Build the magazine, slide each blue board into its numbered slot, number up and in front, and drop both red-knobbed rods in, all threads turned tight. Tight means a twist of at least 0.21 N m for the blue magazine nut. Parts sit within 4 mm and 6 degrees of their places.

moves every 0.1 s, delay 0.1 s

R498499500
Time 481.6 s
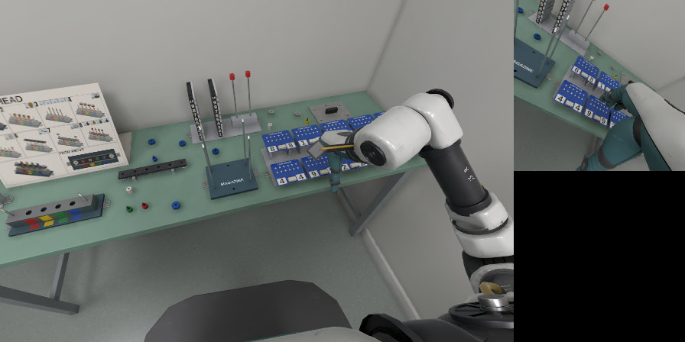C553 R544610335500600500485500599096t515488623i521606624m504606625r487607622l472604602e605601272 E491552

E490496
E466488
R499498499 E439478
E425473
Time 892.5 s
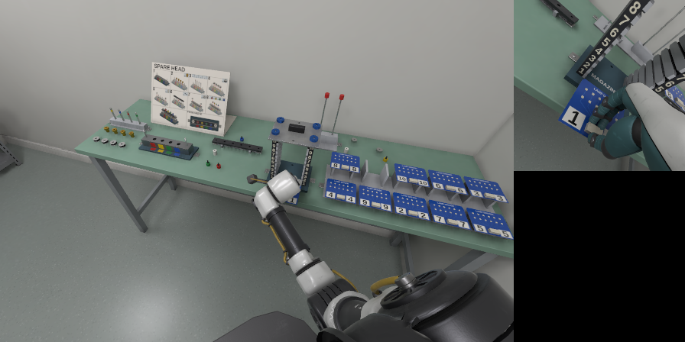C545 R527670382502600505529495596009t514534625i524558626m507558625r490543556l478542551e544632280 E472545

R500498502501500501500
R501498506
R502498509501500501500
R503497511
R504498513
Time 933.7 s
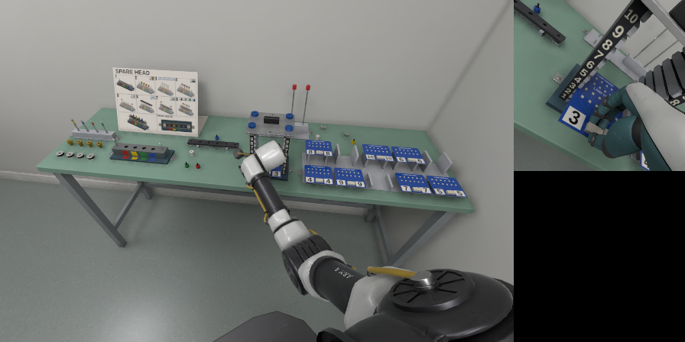C546 R513660406500600508512492599009t514534625i523558626m505558625r490543556l478541551e531621300 E472545

R501498506502500500500
R500498501
hold
hold
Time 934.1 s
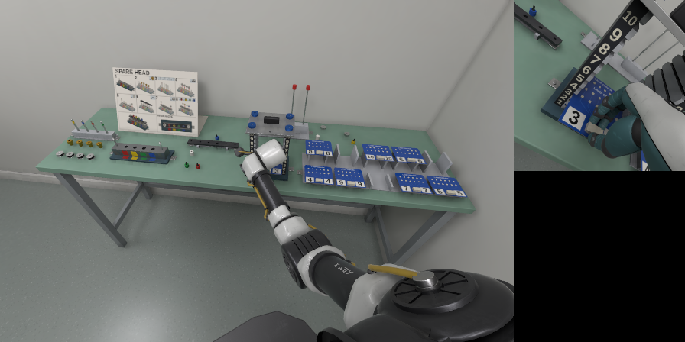C546 R513660408500600510512490599009t514534625i523558626m505558625r490543556l478541551e530620301 E472545

hold
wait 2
R500497499504500499500t501513496i499493498m500494497
R500497500509500498500t500505499i500497499m500498499
R500496500514501497500t500499500i500501500m500501500
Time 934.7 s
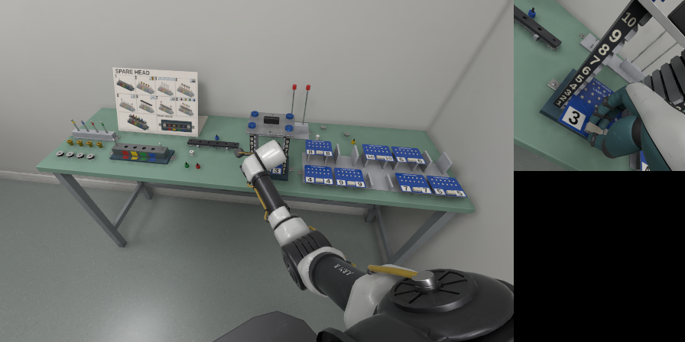C546 R514660408501599515512485598010t514534625i524559626m506559625r490543556l478541551e531621300 E472545

R500495502517501497500t500497500i500503500m500503500
R501495506519500497500t500495500i500505500m500505500
R502495511519500497500t501495500i500505500m500505500r500499502l501498502
R502495514519500498500t501497500m500503500r500498506l501498506
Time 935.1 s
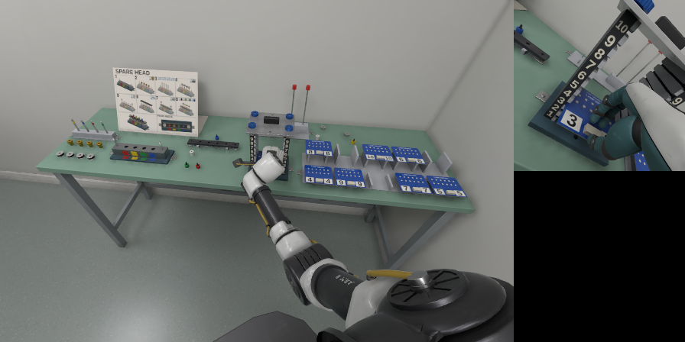C545 R514658413505592538511461592019t514529625i524563626m506564625r490543556l478541551e532625295 E472545

R501496513517500498500r500498504
R500497511512499499500t500501499m501500500r500497504l500499503
R500497509507499500500r500499505l500500502
R501497505503500500500l500500502
